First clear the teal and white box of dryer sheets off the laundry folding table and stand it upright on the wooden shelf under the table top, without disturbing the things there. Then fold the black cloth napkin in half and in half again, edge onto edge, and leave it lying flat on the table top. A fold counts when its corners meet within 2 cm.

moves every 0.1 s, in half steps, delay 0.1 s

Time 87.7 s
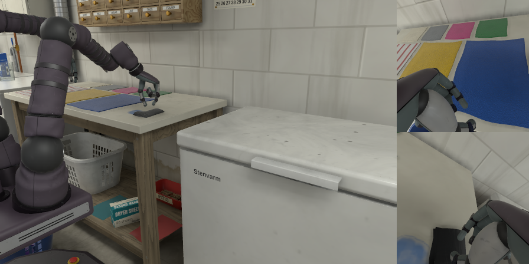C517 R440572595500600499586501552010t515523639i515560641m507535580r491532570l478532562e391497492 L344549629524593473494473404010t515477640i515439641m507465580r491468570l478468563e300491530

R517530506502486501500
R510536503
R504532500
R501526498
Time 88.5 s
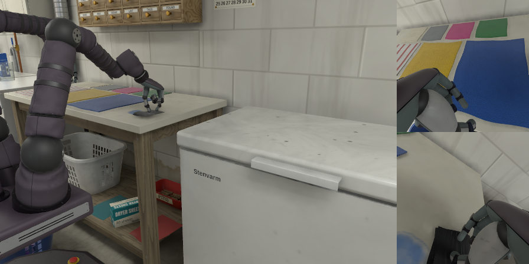C517 R443580597500600500581500559009t515523639i515559640m507535580r491532570l478532562e394498494 L344549628524593473494473404010t515477640i515439641m507465580r491468570l478468563e300491530

Rt501501500
Ri500502501
Rt501503500i500499501m500500499
R500496496t501501500i500501501 Lt500511500i500489500
R497470492t500494501i499508501 Lt500516500i500484500
R489442477t500486501i500515501m500500501
R478420451502502496500t500485500i500515500
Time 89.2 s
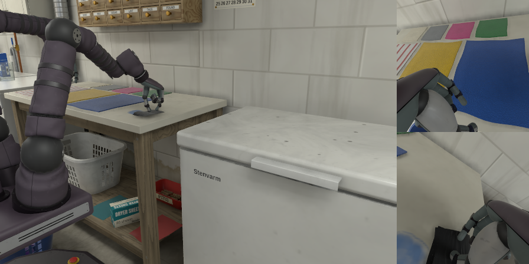C517 R443578596499600500581501559015t515520640i515564641m507535579r491532570l478532562e394498492 L344549629524593473494473404029t515489640i515426641m507465580r491468570l478468563e300491530

R465414424503504495500
R457418404503506495500
R452422395503506495500
R451424392503508495500t500499500
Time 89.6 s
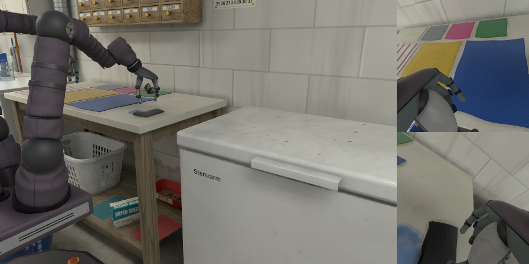C517 R437563584502600502582497557033t515508640i515576640m507535580r491532570l478532562e395492473 L344549629524593473494473404034t515493640i515423641m507465580r491468570l478468563e300491530

R451426392501508494500
R452428395501508494500
R458436405
R466446422502504496500
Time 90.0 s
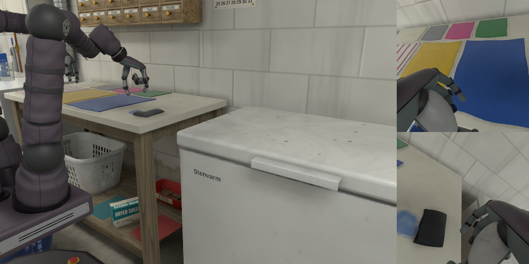C517 R429552568506600503584494554034t515507640i515577640m507535580r491532570l478532562e401492457 L344549628524593473494473404034t515493640i515423641m507465580r491468570l478468563e300491530

R476462445
hold
R495492488498502499500
hold
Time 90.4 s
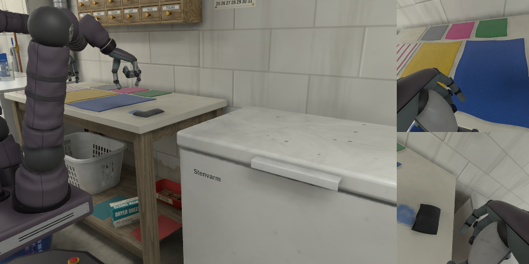C517 R425545558507600505585491552034t515507640i515577640m507535580r491532570l478532562e407494446 L344549628524593473494473404034t515493640i515423641m507465580r491468570l478468563e300491530

hold
hold
hold
hold
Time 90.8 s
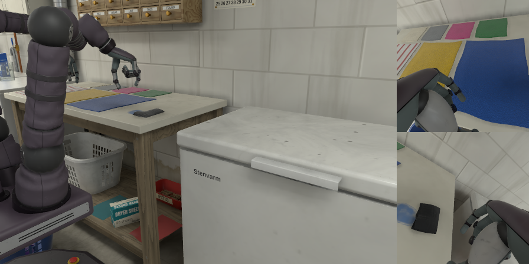C517 R425545558508600504585492552034t515507640i515577640m507535580r491532570l478532562e407494447 L344549628524593473494473404034t515493640i515423641m507465580r491468570l478468563e300491530

R498498499 L498498499
hold
hold
hold
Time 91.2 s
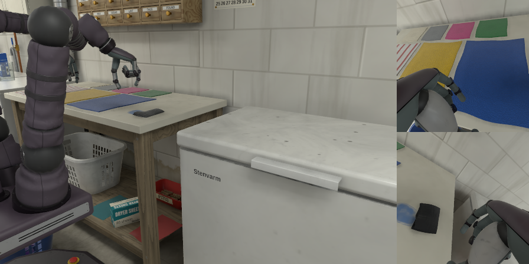C517 R424545558507600504585492552034t515507640i515577640m507535580r491532570l478532562e407494447 L344549629524593473494473404034t515493640i515423641m507465580r491468570l478468563e300491530

hold
hold
hold
hold
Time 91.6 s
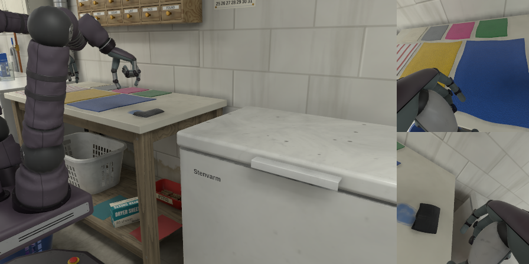C517 R424545558507600504585492552034t515507640i515577640m507535580r491532570l478532562e407494447 L344549629524593473494473404034t515493640i515423641m507465580r491468570l478468563e300491530

done
